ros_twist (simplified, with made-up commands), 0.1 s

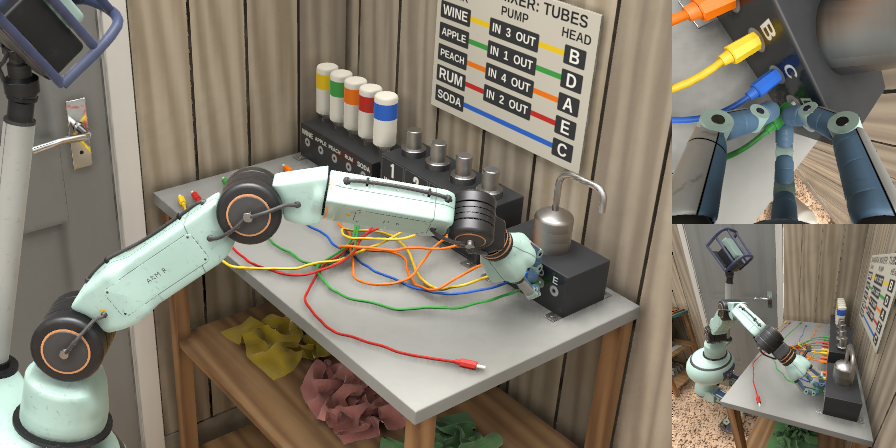R 695 -335 58, 69 7 -72, 41 -86 30, 8, tips 0 -13 146, 6 3 142, -13 8 147. Base. Camera -453 -1343 975, 51 71 -48, 82 -58 1

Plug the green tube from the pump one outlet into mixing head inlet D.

twist: {linear: {x: -0.009, y: 0.000, z: 0.000}, angular: {x: -0.03, y: -0.02, z: 0.00}}
gripper: {position: 0.000}
thumb: {thumb_x: 0.000, thumb_y: -0.035, thumb_z: 0.015}
index: {index_x: 0.016, index_y: 0.009, index_z: 0.010}
middle: {middle_x: -0.040, middle_y: 0.026, middle_z: 0.020}
cmd_vel: {linear: {x: 0.000, y: 0.000}, angular: {z: 0.00}}
